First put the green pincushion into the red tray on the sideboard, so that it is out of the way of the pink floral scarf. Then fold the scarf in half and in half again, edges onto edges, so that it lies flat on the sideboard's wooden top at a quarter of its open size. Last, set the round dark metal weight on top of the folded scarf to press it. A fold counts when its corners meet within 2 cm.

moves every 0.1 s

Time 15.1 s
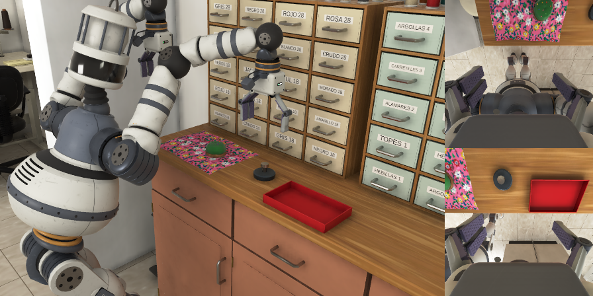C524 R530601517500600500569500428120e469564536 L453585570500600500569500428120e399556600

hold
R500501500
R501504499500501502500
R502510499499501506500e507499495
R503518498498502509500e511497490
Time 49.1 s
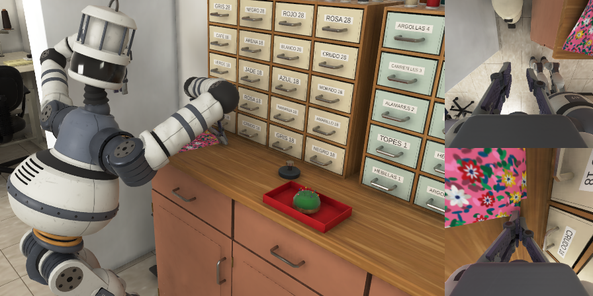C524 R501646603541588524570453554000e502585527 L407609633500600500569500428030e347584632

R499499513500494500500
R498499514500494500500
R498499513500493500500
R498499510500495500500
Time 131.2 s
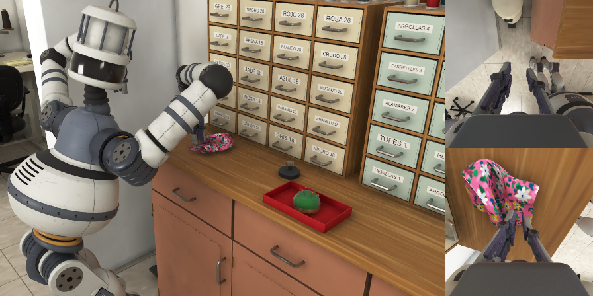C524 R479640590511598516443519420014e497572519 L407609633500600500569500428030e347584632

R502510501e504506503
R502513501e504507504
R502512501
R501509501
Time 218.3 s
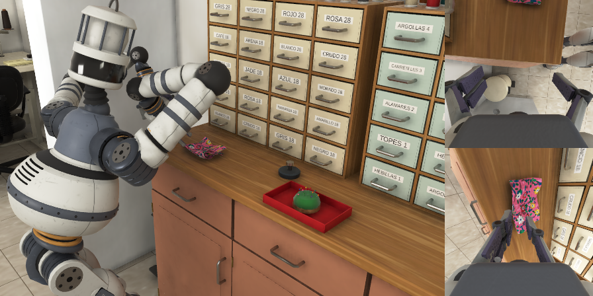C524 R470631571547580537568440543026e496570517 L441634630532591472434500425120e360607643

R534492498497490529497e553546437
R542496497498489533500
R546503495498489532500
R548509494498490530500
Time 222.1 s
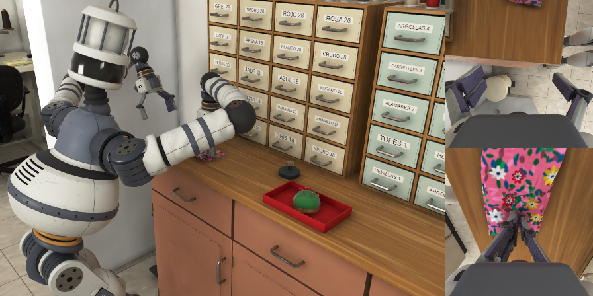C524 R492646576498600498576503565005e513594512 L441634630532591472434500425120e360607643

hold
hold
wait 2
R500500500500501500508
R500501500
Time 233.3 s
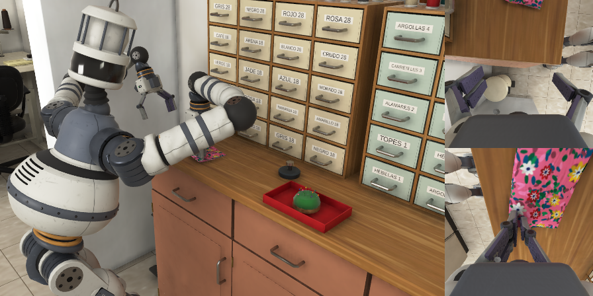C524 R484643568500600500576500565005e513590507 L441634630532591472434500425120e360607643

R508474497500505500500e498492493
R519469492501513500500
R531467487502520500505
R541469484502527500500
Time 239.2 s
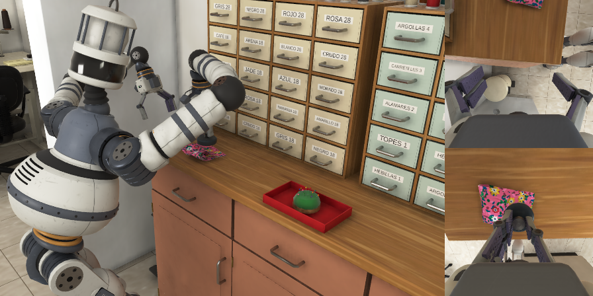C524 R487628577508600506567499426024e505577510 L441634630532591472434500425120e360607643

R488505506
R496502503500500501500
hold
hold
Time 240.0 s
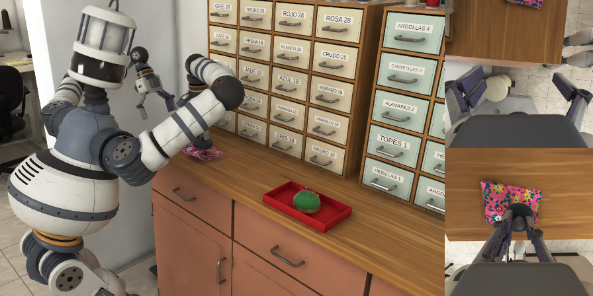C524 R485632578507600506567500426024e505578512 L441634630532591472434500425120e360607643

R499512499
R498512498
R498510497
R498510497
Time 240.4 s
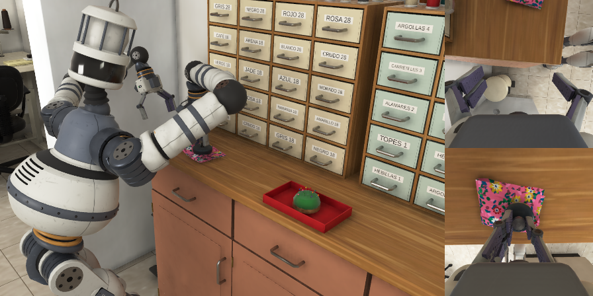C524 R484637577507600506567500426024e506580512 L441634630532591472434500425120e360607643

R498508497
R498505498
R499501499
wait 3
R500500500
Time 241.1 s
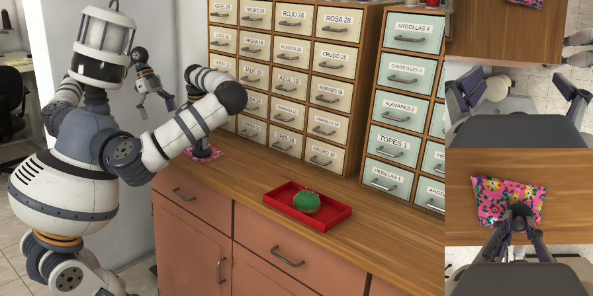C524 R484639577507600505567500426024e507581512 L441634630532591472434500425120e360607643

R500502501501500500526
hold
hold
hold
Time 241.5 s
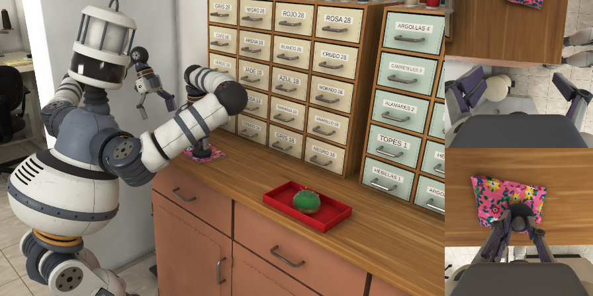C524 R484640577507600506567500426039e507581512 L441634630532591472434500425120e360607643

hold
hold
R500499500
R500492500
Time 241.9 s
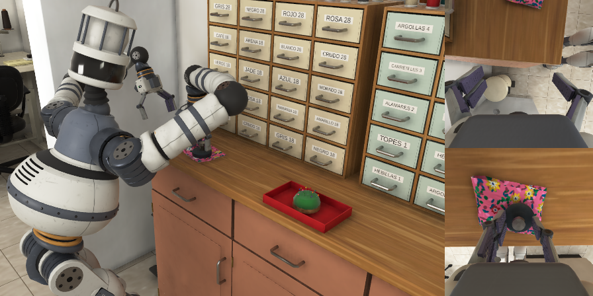C524 R484639577507600506567500426050e507581512 L441634630532591472434500425120e360607643

R500483499
R499470498
R501460496499500500513e493487495
R507453487e495487487
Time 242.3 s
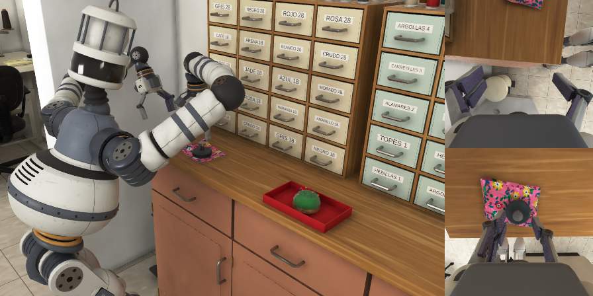C524 R484627576506600506567500426050e505577510 L441634630532591472434500425120e360607643

R514451476500500500526e498489477
R519451468e499489470
R519454467500501500530e498491472
R515464474
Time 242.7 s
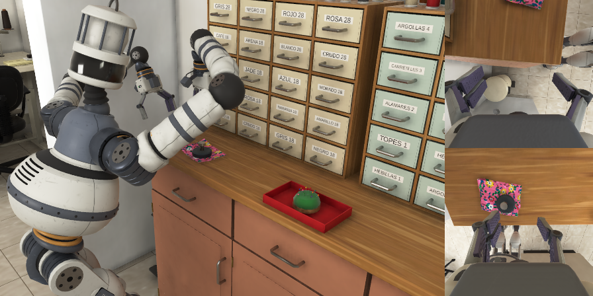C524 R491609565506600507567501426080e505573500 L441634630532591472434500425120e360607643

R510476482
R505488491
hold
R501500500499500500500
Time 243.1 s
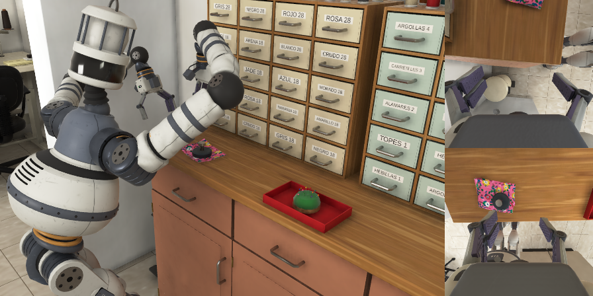C524 R493605561506600507567501426080e504572496 L441634630532591472434500425120e360607643

hold
hold
hold
hold
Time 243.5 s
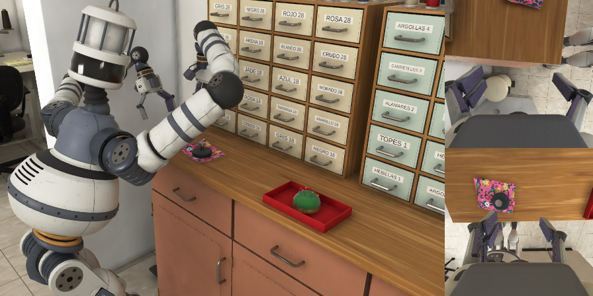C524 R493605562506600506567500426080e504572497 L441634630532591472434500425120e360607643

hold
hold
hold
hold
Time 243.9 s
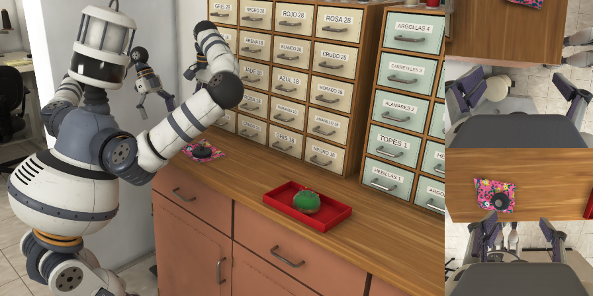C524 R493605562506600506567500426080e504572497 L441634630532591472434500425120e360607643

done
